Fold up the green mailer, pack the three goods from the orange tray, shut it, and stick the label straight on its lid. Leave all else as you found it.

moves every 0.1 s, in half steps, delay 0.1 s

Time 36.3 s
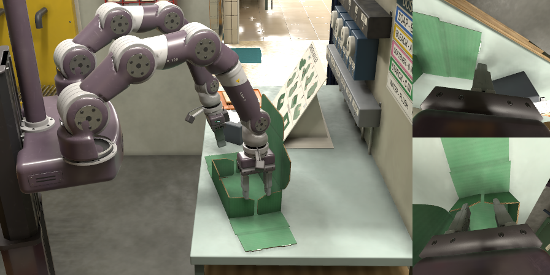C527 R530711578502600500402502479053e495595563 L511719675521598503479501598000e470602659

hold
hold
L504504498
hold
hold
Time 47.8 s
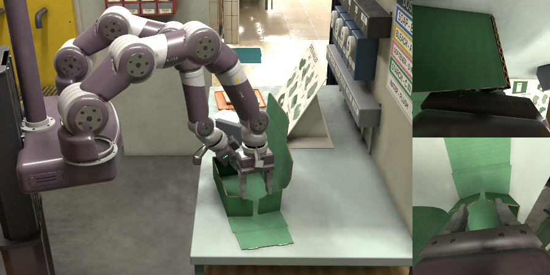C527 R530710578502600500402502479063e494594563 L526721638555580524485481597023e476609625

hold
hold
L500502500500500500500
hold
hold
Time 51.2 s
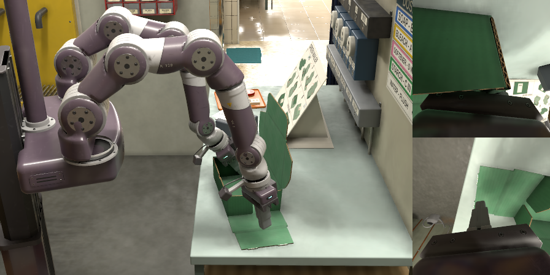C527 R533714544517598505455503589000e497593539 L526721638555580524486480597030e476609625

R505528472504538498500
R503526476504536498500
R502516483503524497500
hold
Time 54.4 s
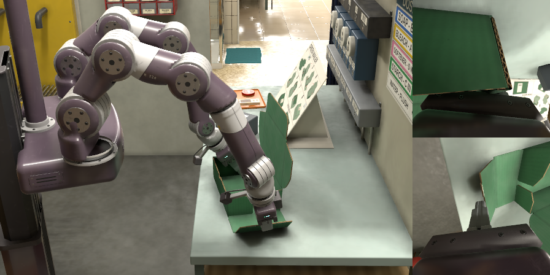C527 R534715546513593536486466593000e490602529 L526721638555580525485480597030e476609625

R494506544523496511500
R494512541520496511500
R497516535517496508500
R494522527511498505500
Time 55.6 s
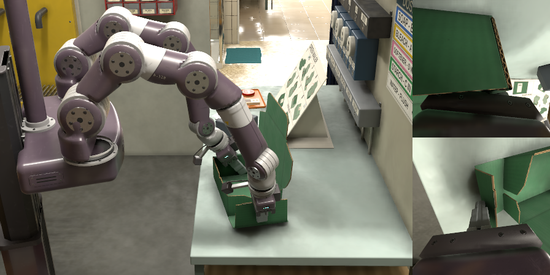C527 R532716559504595532486469594000e493604536 L526721638555580525485480597030e476609625

R493466546468498505500
R497480533479500502500
R500494514492500500500
hold
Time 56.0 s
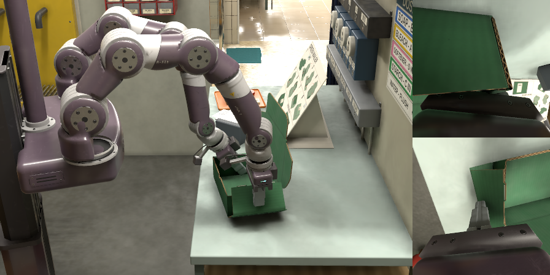C527 R531710566501599515485485598000e493594549 L526721638555580525485480597030e476609624

hold
hold
R501494520483500501514
R500488535470500502524
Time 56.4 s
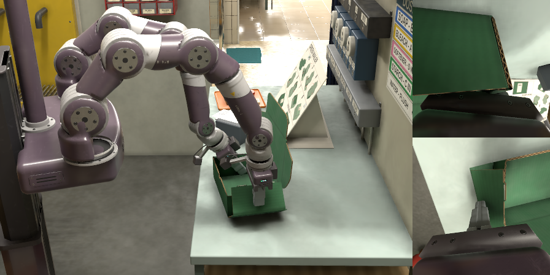C527 R531709566501599513486487598000e493594549 L526721638555580525485480597030e476609624

R498488540477500501500
R500494535490500499520
R498502531
R498510534500500497506
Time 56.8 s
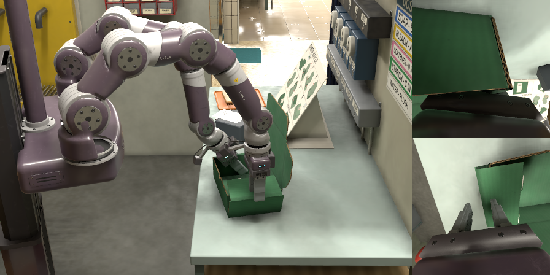C527 R530707573500600500485500599044e492593558 L526721638555580525485480597030e476609624

R500518541504500493500
R503526547508500486500
R508530538511502477500
R511534524513502471500
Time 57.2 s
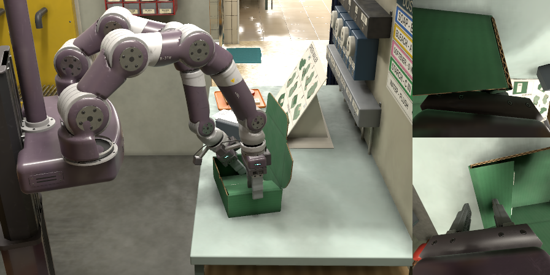C527 R529710581506600503485498599050e491595563 L526721638555580525485480597030e476609624

R512536511514502467500 L497514503
R513538504517502464495 L497510503
R508536500517502464500 L499502501503500494500
R504530496517504464500 L499494501503502494491
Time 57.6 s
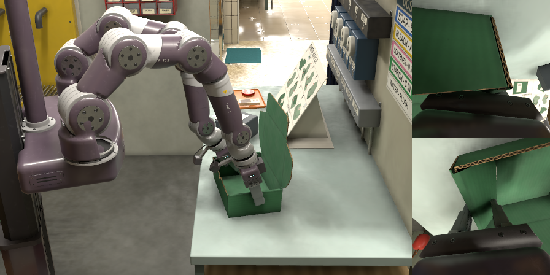C527 R532717584529595514485490598045e489599563 L526721638555580525485480597030e476609624

R503522491517506467497 L497494500
R501512490515504470500e488530489 L497498500e500502500
R503504491501502476500 Le499502501
R501500493484502482495
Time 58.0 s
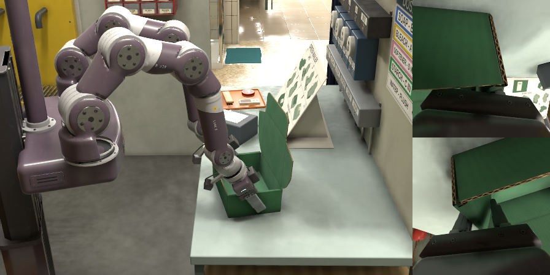C527 R533721583548585522485483597042e487605561 L526720638556579525486480597022e476608624

R501498496474502487500
R501498496473502488494
R501500493474500490500
R501500490476500491495
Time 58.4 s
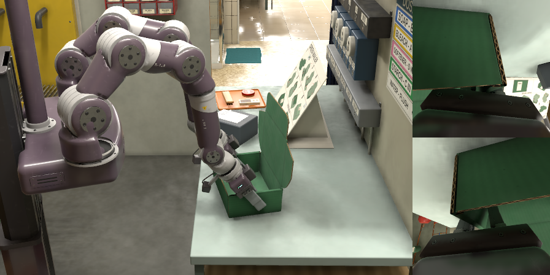C527 R533720581558581508485501599032e484606567 L526720638557579524486480597022e476608624

R501502490476500494500
R500502489474502495500
hold
R498504493487504499495
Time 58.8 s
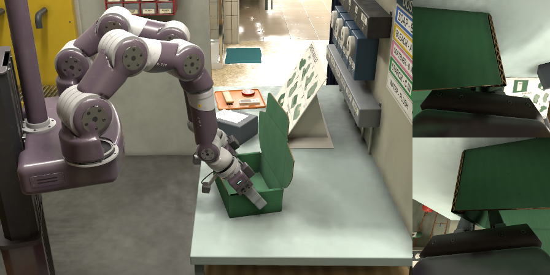C527 R534719580561579499484514598031e484606572 L526720638557579524486480597022e476609624

hold
hold
hold
R504504493494500500490
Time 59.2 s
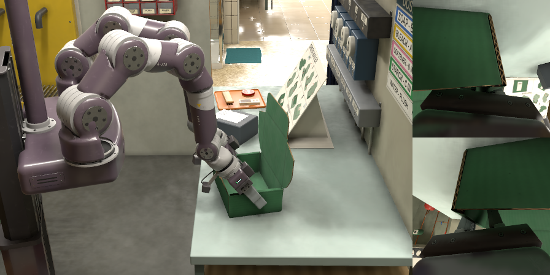C527 R534719580562579496484517597029e484606573 L526720638557579524486480597022e476609624

R508504491493498499500
R508506494
R503506494493502499500
R500508494
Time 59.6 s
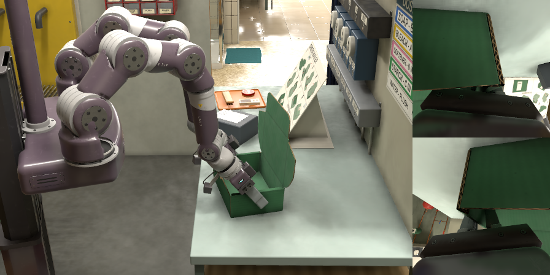C527 R535719579562578496483519597021e485606572 L526720638557578525485480597022e476608625

R500510494496502499496
R500514494496502499509
R500520497
R500524497497502500500
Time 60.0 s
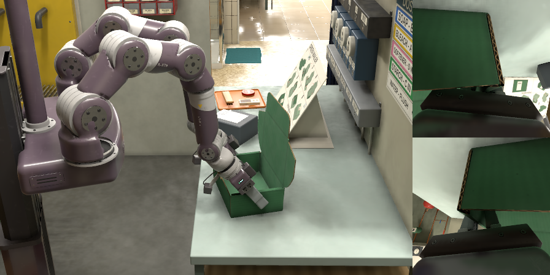C527 R535719579562578495483520596022e485607572 L526720638557578525485480597022e476609624

hold
hold
hold
R500502500500500500500 L500502500500500500500
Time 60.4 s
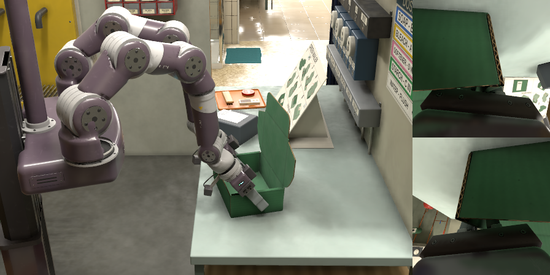C527 R535721579562578495483520597022e485608572 L526720638557578525485480597022e476609625

hold
hold
hold
hold
R500510497497502497500 L499500499503500500500
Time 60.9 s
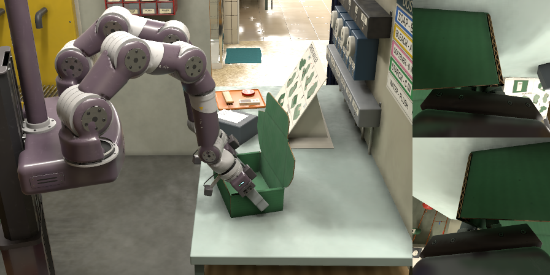C527 R535721579561579496482519597021e485608572 L526720638557579524486481597022e476608625

R498520496494504497500 L499500499506500500500
R498528496
R497534497
R497532497
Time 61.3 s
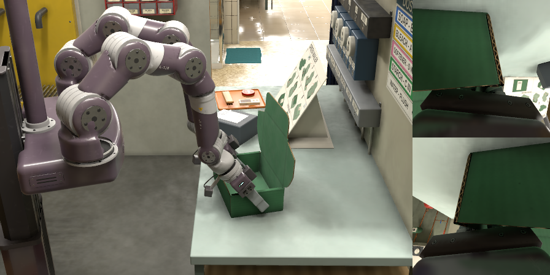C527 R536721579562578495483520596023e485609573 L526720638557578525486480597022e476609624

hold
hold
hold
hold
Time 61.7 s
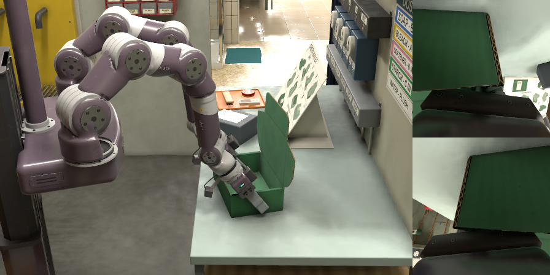C527 R535723579561579495483520597023e486610572 L526720638557578525486480597022e476609624

hold
R500524497497502494507 L500492503500494500510
R500520497497502494510 L500480506493490499500
R504500498497500494500 L501466501480492501500
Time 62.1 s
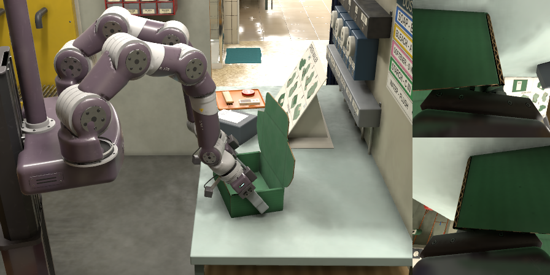C527 R535723579561579495483520597030e486610572 L526719639557578525484480597032e476608624

R508476500498496493500 L498456496469496501500
R510446501 L497450494465498500500
R501424501 L494448495468500502500
R499412501 L494450497479500511500
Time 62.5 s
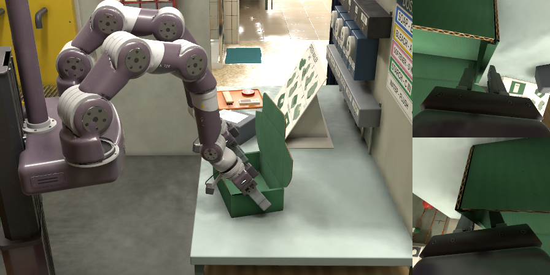C527 R537718579562579495481521596033e485605572 L526711638556582512480499598032e471598630

R499414501499500499500 L494454500492500514500
R499446499 L497472500498502511500
R499480499 L499490499
hold
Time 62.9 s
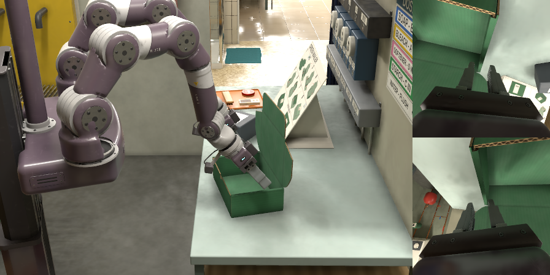C527 R536702579562578495481521596033e481591570 L525702638551586504481507598032e468589633

hold
hold
R499500499 L497502500500498500520
R485484489499500499500 L485496522499488504500
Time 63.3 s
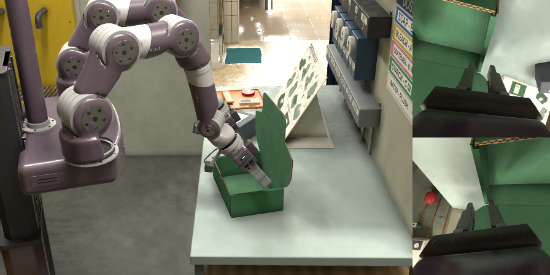C527 R537701579562578495481521596033e481591570 L526701638550587504481507598032e468589633

R469464474 L468488549495476509500
R460456457498498496500 L454484567492468512500
R461464442 L450486571492464512500
R468476429497498497500 L450492571492462514500
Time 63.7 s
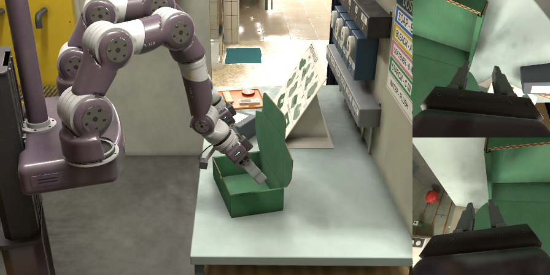C527 R532695575564577495481522596033e477584566 L520699646545589507467509594052e465586637

R472484425497498497500 L450498568492462514500
R475488424497498497500 L450502565491464513500
R475490424497498497500 L445508564489464512500
R473490423497498497500 L444510563489462512500
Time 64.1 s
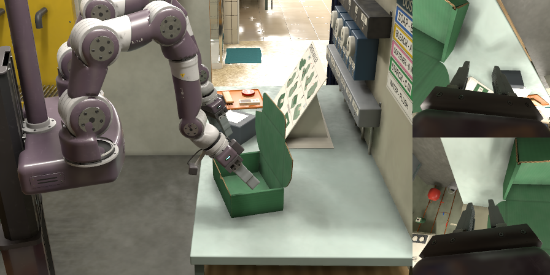C527 R526691560565576495480524595033e474579556 L510698660534593512443511581052e462582645

R475490422497500497500 L444512560492462512500
R475490422497500497500 L447512560492462512500
R476490423496498496500 L447514560492462512500
R475488424 L445514558492462512500
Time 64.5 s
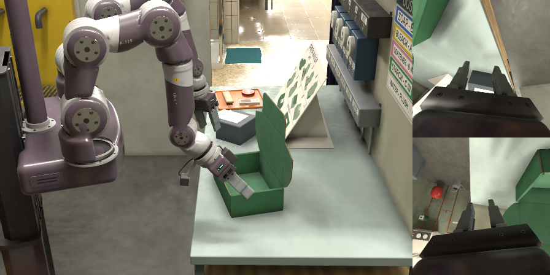C527 R522688546566575495479525594033e473576545 L501699671525596512425511565052e463580655

R473488423497500497500 L444514557493462510500
R473490423497500497500 L447512557493462510500
R475490422496498496500 L448512555493462510500
R475490422496498496500 L447512557495462509500
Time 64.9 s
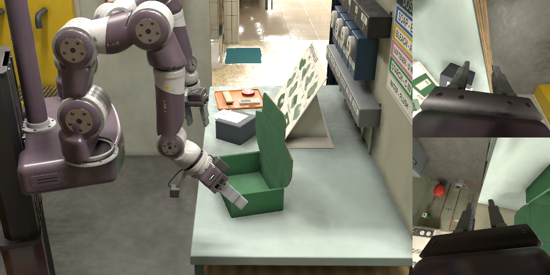C527 R516685528568573495478527594033e470574532 L490701685515598509408510538052e461580665

R475488422 L448510558495460509500
R475488422497500497500 L450508560493460507500
R475490424497498497500 L452508560495462506500
R481494444 L451508558496462504500
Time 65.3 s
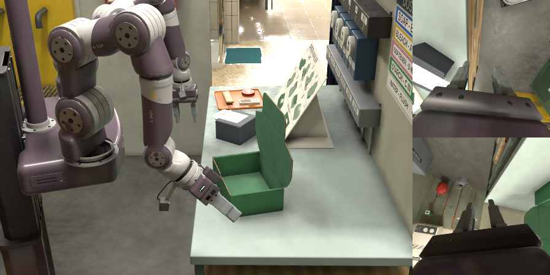C527 R511683513570571495477529593033e464572518 L479703696507600507401506511052e456582674

L451508558496462504500
L451510561494462503500
L451512561494460503500
L451510561496460504500
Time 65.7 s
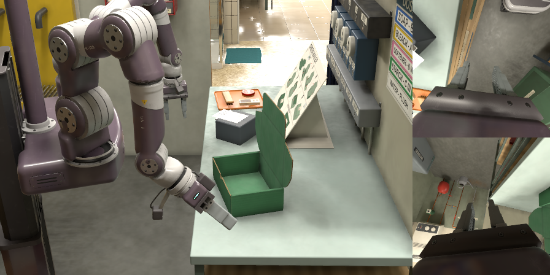C527 R509682506571570496476530593033e462572512 L469705709503600503402503483052e449586683

L451508558497462503500
L463506542499474501500
R499502499 L482504519500488503500
hold
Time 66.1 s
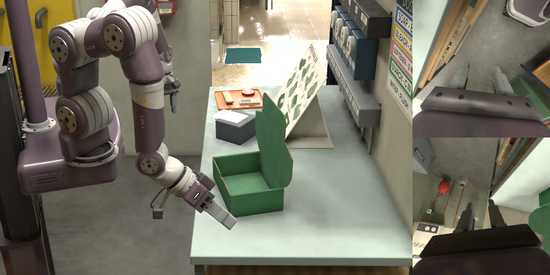C527 R509681506571571495476530593033e462572512 L459706720501600500409501458052e442589690

hold
hold
L499502499
hold
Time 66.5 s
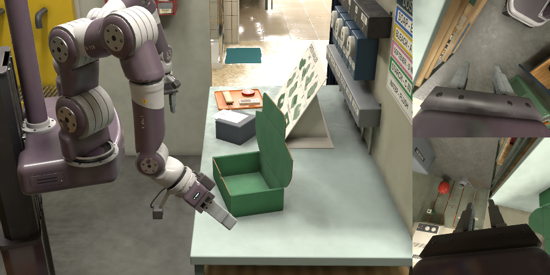C527 R509682506571571495477530593033e462572512 L459706721500600501410500457052e442590690

hold
hold
Le493502493
R499500499 L496498499
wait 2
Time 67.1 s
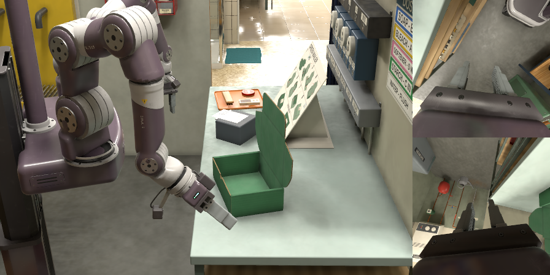C527 R509681506571571495477530593033e461572512 L458706720500600501409500457052e442589690

hold
hold
B502505497
B504514493
B508524488
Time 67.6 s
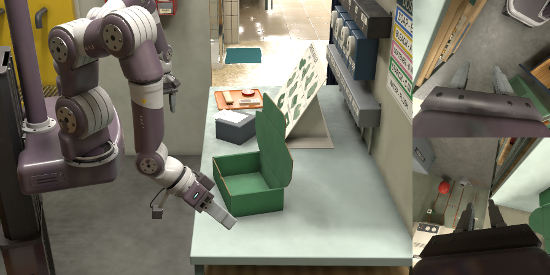C527 R509682506571571495477530593033e461572513 L459706721500600501409500458052e442589691

L500506506499500499500 B511533483
B514542479
B516550475
B519556471
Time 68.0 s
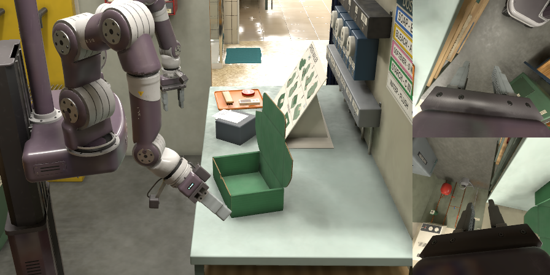C527 R506681516570571491482530594033e459572524 L468706734500600501407500463052e448589702

B521561468
B523565467
B523567466
R500502500 B523567465
